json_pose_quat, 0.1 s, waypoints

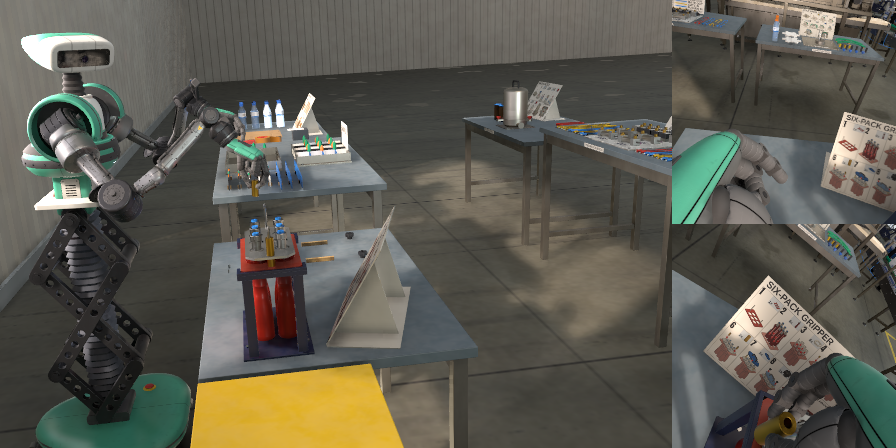R 533 -303 379, 0 -1 -100, 98 -18 0, 10, tips 16 35 124, 24 60 125, 5 60 125, -10 43 56, -22 42 51. L 479 -4 469, 21 -67 -72, -95 -30 0, 32, tips 15 -14 124, 15 -79 126, 6 -43 74, -10 -40 66, -21 -39 60. Base. Camera 532 -2212 799, 11 95 -28, 99 -13 -5
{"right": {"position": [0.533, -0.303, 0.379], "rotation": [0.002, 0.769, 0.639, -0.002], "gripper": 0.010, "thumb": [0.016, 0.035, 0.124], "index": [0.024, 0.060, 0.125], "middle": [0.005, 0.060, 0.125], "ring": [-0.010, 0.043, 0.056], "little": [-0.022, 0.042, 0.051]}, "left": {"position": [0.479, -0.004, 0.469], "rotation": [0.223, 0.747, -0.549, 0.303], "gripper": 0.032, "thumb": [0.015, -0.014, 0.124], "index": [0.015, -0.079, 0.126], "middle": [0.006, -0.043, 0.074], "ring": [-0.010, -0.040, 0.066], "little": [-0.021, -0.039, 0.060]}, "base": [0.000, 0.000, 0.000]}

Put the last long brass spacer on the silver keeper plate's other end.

{"right": {"position": [0.555, -0.368, 0.381], "rotation": [0.004, 0.791, 0.612, -0.004], "gripper": 0.000, "thumb": [0.016, 0.050, 0.118], "index": [0.022, 0.051, 0.122], "middle": [0.005, 0.052, 0.122], "ring": [-0.010, 0.044, 0.056], "little": [-0.021, 0.041, 0.052]}, "left": {"position": [0.478, -0.004, 0.469], "rotation": [0.223, 0.746, -0.551, 0.301], "middle": [0.006, -0.044, 0.074]}, "base": [0.000, 0.000, 0.001]}
